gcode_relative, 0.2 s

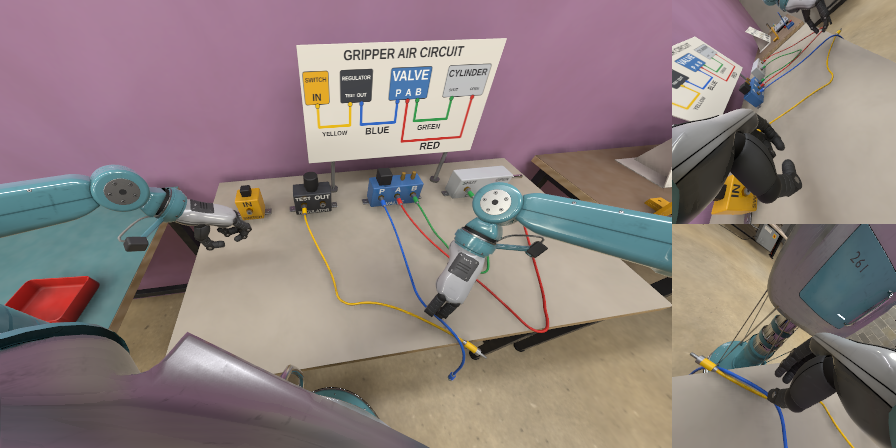R 372 -108 952, 0 0 -100, -94 34 0, 20, tips 15 29 125, 21 64 126, 4 65 126. L 330 371 979, -1 0 -100, -73 68 0, 9, tips 18 -30 106, 18 -65 107, 7 -43 74. Base. Head 21 49. Camera 126 28 1407, 62 24 -75, 36 -93 0

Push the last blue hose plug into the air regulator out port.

T1 G91 G1 X-0.4 Y-1.8 Z-3.6 A0.0 B0.0 C-0.2 S20.0
T2 G91 G1 X0.0 Y0.0 Z0.0 A0.0 B0.0 C0.0 S9.6
